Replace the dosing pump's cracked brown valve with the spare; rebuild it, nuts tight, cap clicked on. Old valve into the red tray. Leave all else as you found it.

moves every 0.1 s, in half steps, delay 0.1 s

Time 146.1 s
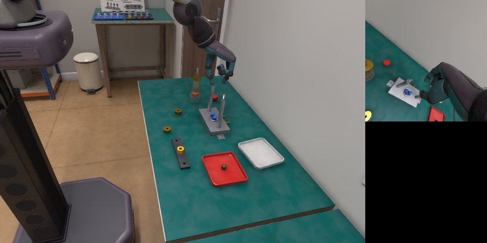C537 R532582415502600492597500524012t515528624i515567625m506543574r490540566l479539560e462453406

hold
hold
hold
Rt500496502i500505502m500500505
Rt500484503i500518503m499503521
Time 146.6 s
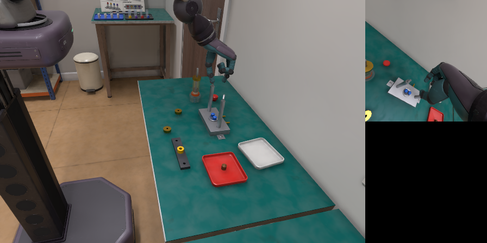C537 R532581415502600492597500524014t515527624i515568626m506543575r490540566l479539560e462453405

Rt500471501i505529501m498524542
Rt501467498i506529498m499551544
Rt501476496i506520496m501551527
Ri505510497m502539507
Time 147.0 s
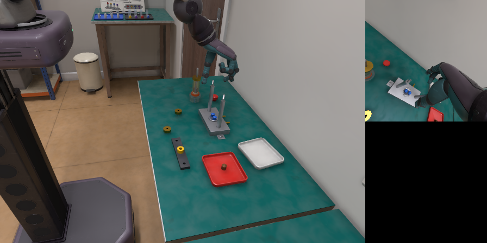C537 R532581415502600492597500524087t515492624i520601626m505587625r490540566l479539560e462453405

Rm501519500
hold
hold
hold
hold
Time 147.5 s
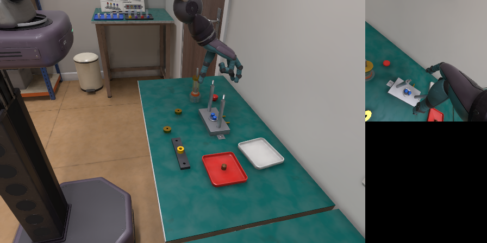C537 R532581415502600492597500524096t515488623i523602626m506606625r490540566l479539560e462453405

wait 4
R491492509506510499500t500513502i500494500m500492500
R484486518510520501500t500517502i500490500m500488500
R477482527516528502500t499515501m500488500
R473482529516532502500t499510500i501491500m500488500
R471484529518534502500t500502500i501491500m500488500
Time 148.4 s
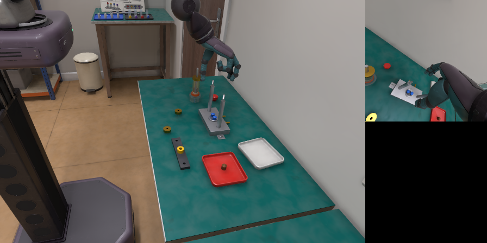C537 R530579418501600497599500514073t515505625i523592626m506594625r490540566l479539560e459451410

R469484531518532500500t500504500i500497500m500495500
R469486531518532500500i500497500m500496500
R469488531518532500500t500502500i500498500
R469490533518534498500t500498500i500501500m500499500
